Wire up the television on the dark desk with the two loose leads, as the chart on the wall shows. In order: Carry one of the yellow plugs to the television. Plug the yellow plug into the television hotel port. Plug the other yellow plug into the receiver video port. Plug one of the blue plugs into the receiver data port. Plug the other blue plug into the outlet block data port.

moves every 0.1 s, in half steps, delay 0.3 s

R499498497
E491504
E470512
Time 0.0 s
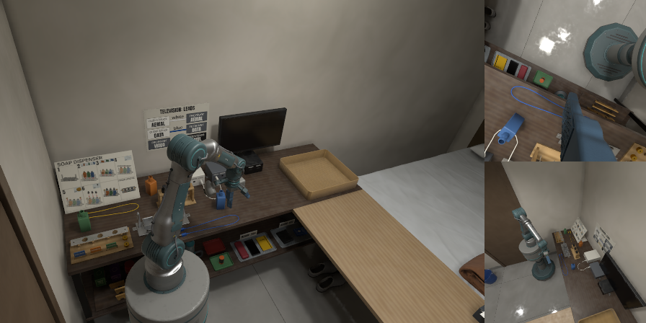C536 R512787545500600501418501442090e466667481

E449521
E443523
E458518
hold
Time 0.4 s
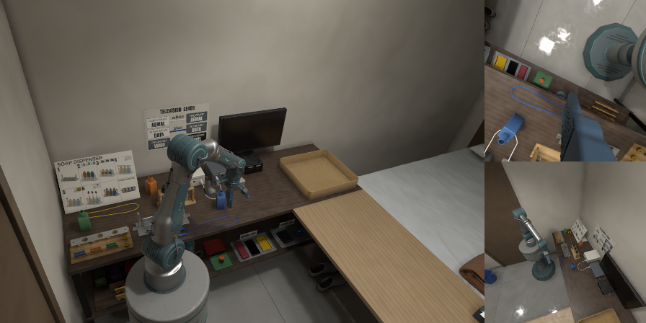C536 R512787545500600500418501442090e467667481

hold
hold
hold
hold
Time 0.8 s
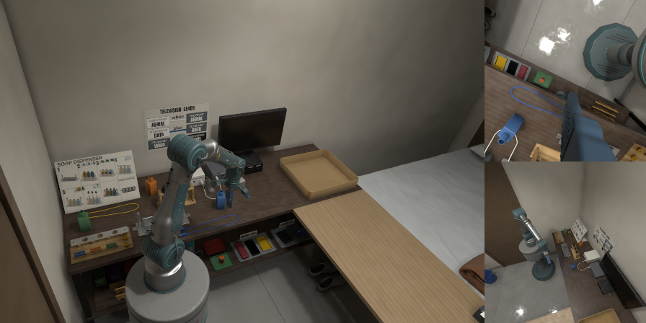C536 R512787545500600500418501443090e467667481

hold
E501501
E516512
E544533
E577557
E601574
E607579
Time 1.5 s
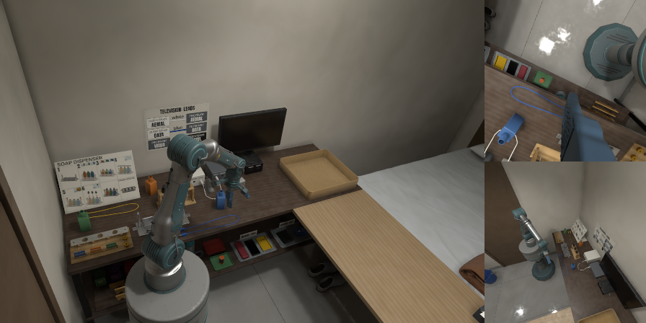C536 R512787545500600500418501442090e467667481

E594569
E563546
hold
hold
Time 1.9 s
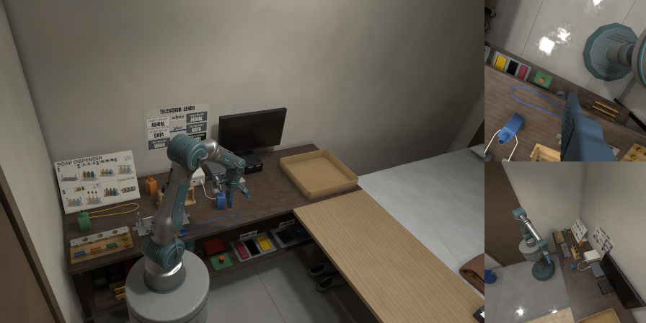C536 R512787545500600500418501442090e467667481

hold
hold
hold
hold
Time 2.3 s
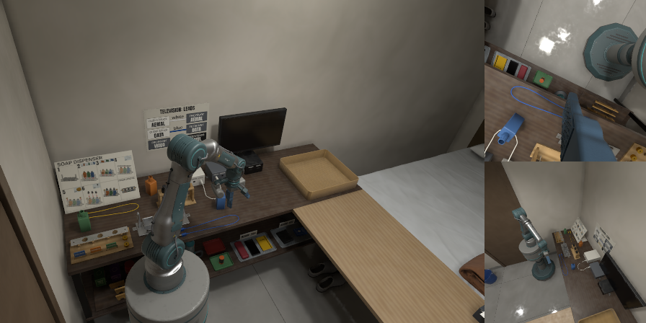C536 R512787545500600500418501442090e467667481

hold
B507500500
B522500500
B536500500
B543500500
B540500499
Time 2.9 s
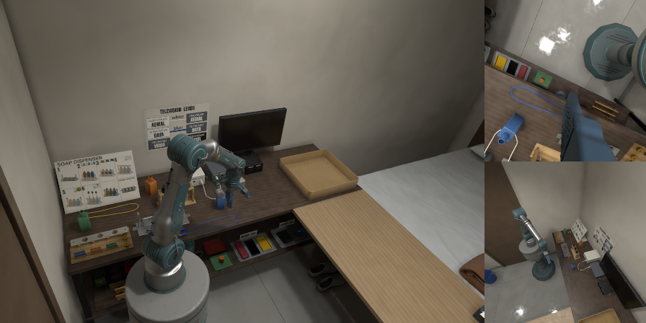C536 R511786546500600501418501442090e464667485

B529500499
hold
hold
hold
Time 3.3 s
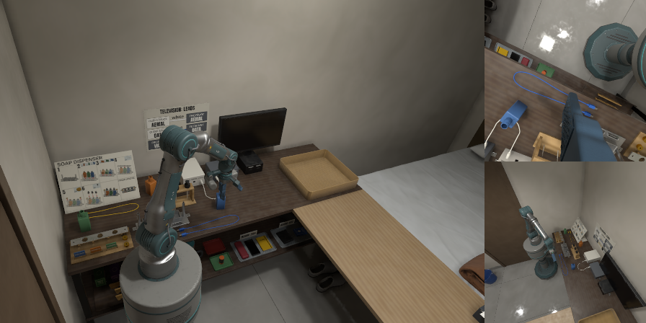C536 R500787561501600500418501443090e455667498

hold
hold
hold
hold
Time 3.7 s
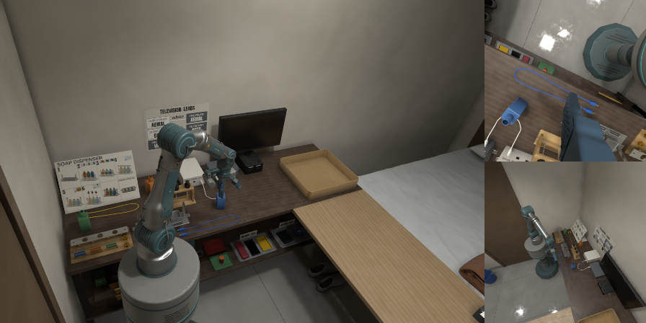C536 R501786561500600501418501443090e455667498

R498498496500500500460
R487502498500498500460
R470506501500494500460
R443512504499488502460
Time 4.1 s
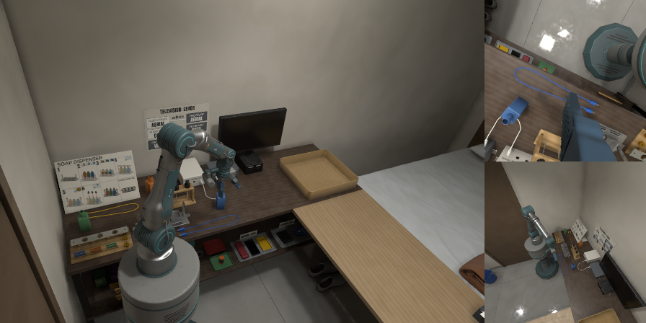C536 R500787562500600500418501443090e455667498

R421518507499482502472
R399524511499478502500
R383528512499476504500
R379530512497474506500
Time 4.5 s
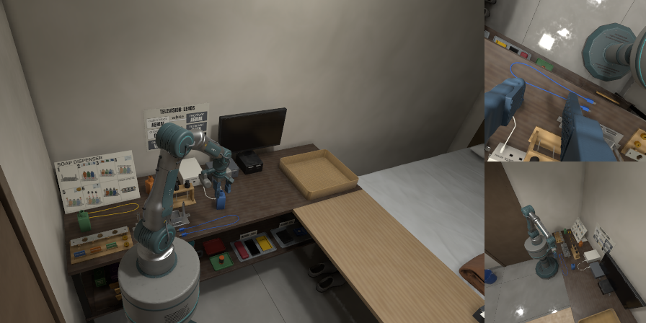C536 R491789563500600499422500437050e451667499

R378530512497474506500
R378530511498474504500
R377530511498474504500
R377530512496474505500
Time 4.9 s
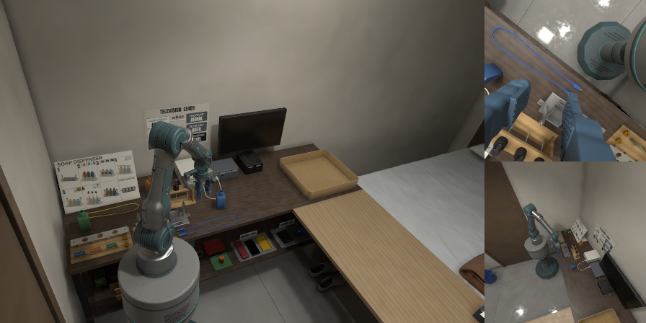C536 R466796566499600497435497424030e445667502

R378532512496474505500
R377532514499474505500
R378530514498474505500
R378530514495474504500
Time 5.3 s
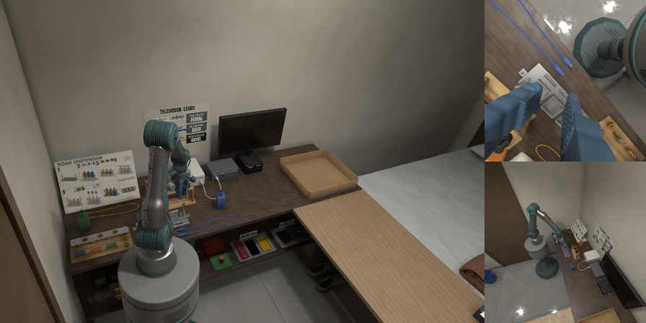C536 R436804569498600494454494412030e436669510

R378532514495474504500
R377532513498474505500
R378530513497474505500
R379530512497474503500
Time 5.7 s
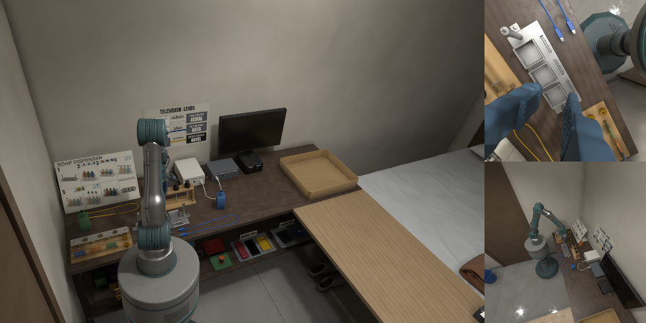C536 R412810572499600491470491405030e424675520

R378532515496474503500
R377532515497474505500
R379532517496474504500
R379532515496474502500
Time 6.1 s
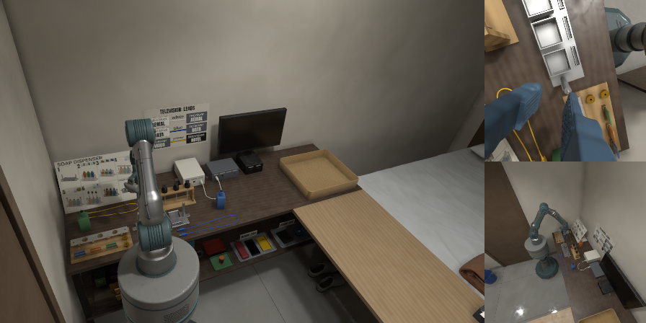C536 R386818575500599487490487401030e409683528

R378532515498474502500
R379532515498474502500
R380530515496474502500
R378532517496474501500
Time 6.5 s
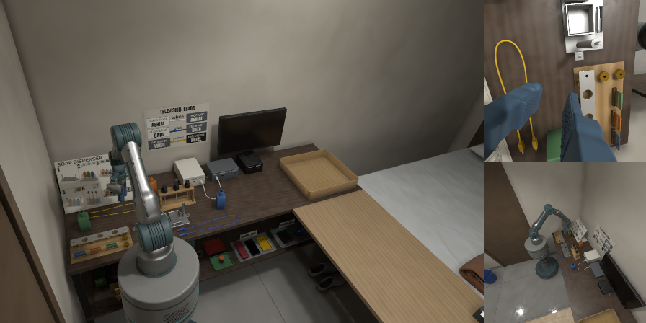C536 R359825579502599484509484402030e393695534

R379532517498474502500
R383532517498474501500
R391532516498476501500
R413536514499482502500
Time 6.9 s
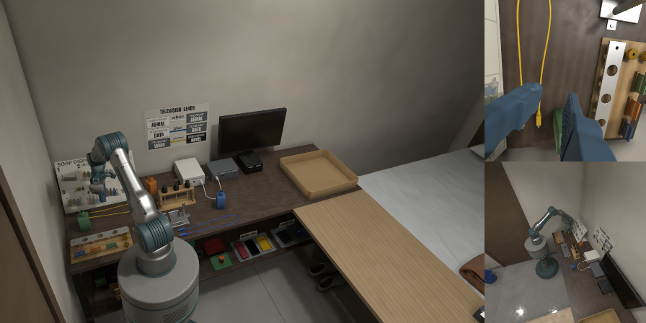C536 R332832582507598482529481406030e376713538

R437540511499490502500
R463538510
R481534509501498503500
R494518504
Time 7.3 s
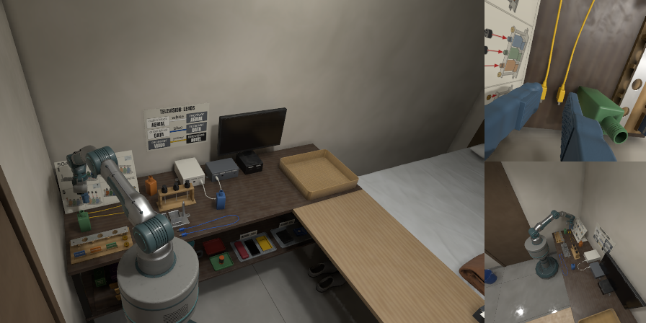C536 R310840585510598481543479412030e365735539

hold
hold
hold
hold
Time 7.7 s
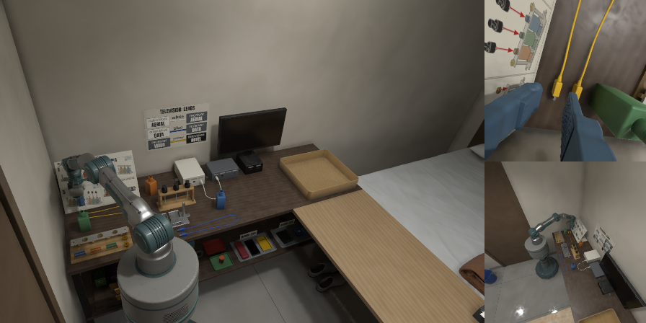C536 R305846586510598481544479413030e363742540

R503498499
R504496500
hold
hold
hold
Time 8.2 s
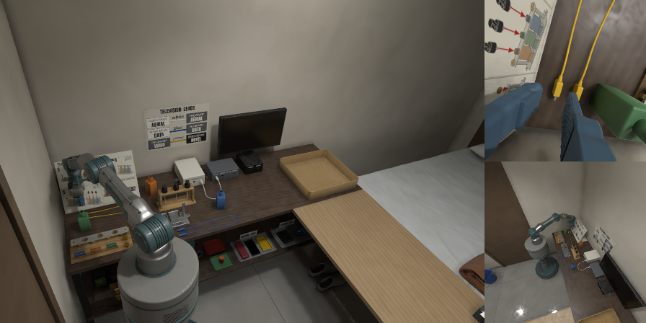C536 R306846586510598482544479413030e363742540

R503512495500500500491
R502528492
R502544490
R501550487
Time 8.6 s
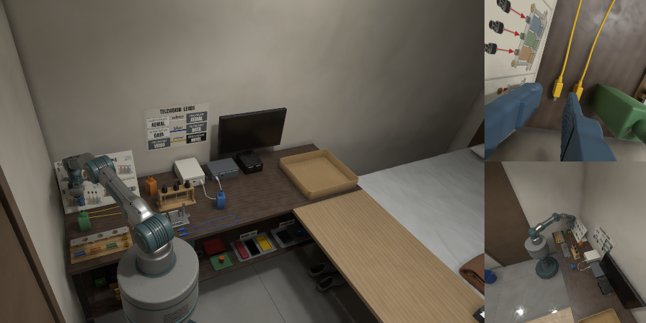C536 R306847586510598482544479413030e363742540

R503546488
R503536493
R504530495
R504524495
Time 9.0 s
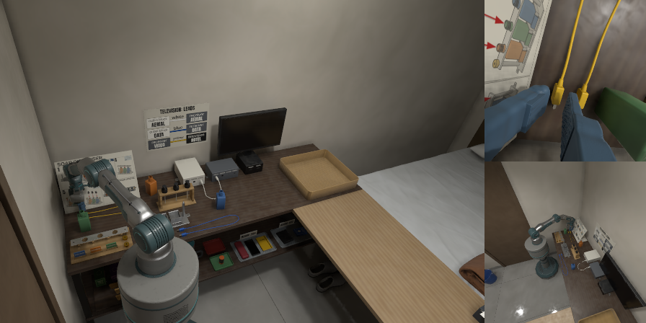C536 R305858584510598481544479413021e361748540

R506520496
R504514495
R503506497
hold
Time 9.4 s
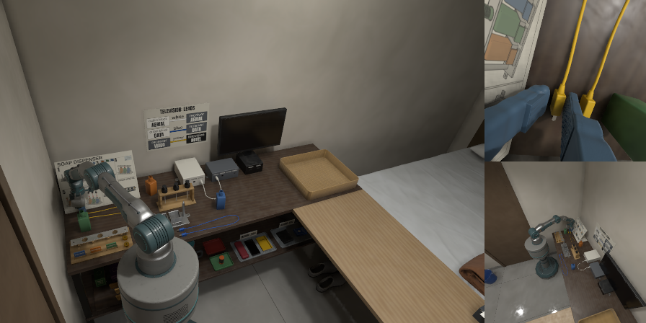C536 R306864583510598482544479413021e361752540

hold
R505498498500500500479
hold
R503496499
hold
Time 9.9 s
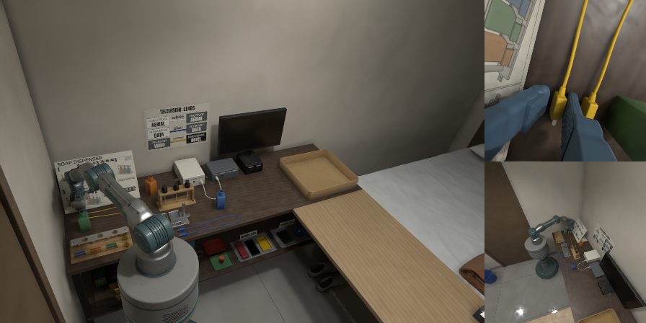C536 R306865583510598482544479413021e361753540

hold
hold
hold
R503492499
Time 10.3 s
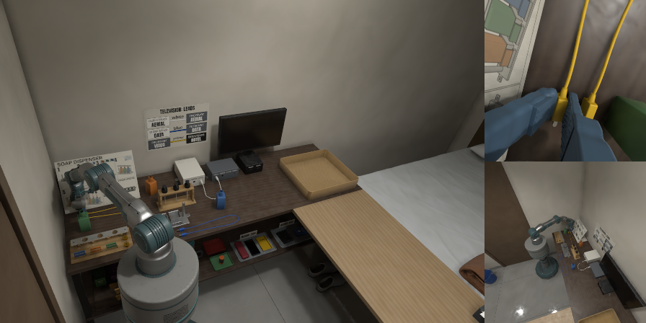C536 R306865583510598482544479413011e361753540

R502486501
R501478503
R500472504
R500470504
R501474503
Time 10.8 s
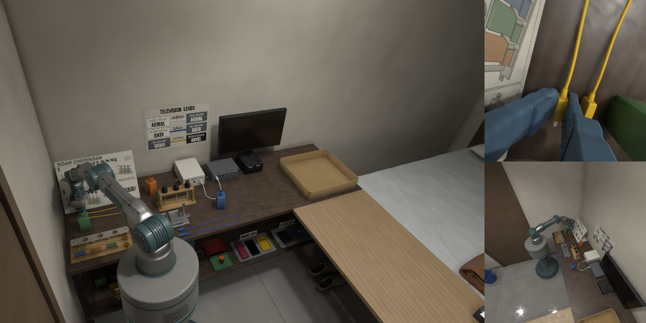C536 R306864583510598482544479413011e361752540

R502484501
hold
hold
hold
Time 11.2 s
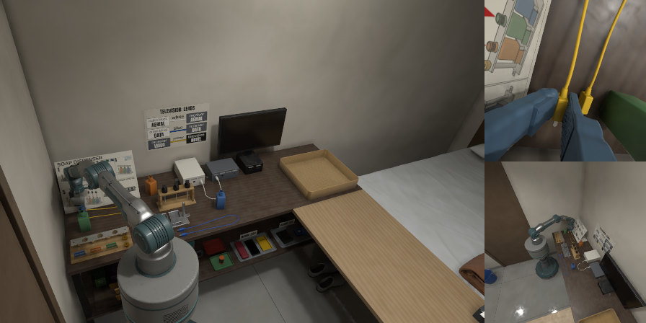C536 R305858584510598482544479413011e361749540

R504484502
R504470506
R504450511499500502500
R504434511499502502500
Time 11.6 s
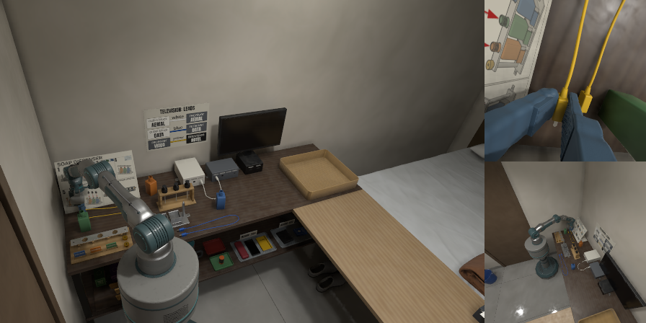C536 R305857584510598482544479413011e362749540

R506416511497506505500
R505400509495514511500
R507384503493522516500
R507374499490528520500
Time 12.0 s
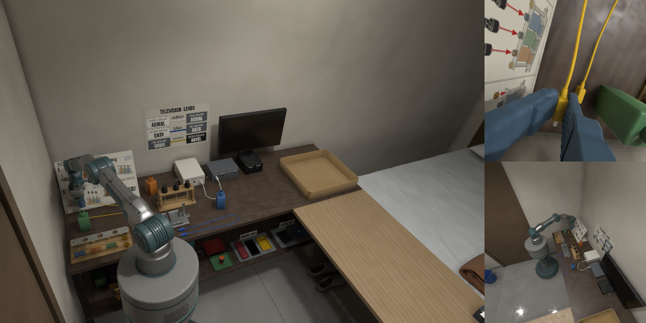C536 R306844587507598481543480412011e364740540

R505368498490532524500
R504368499491534526500
R504366501495536525500
R502366502497538524500
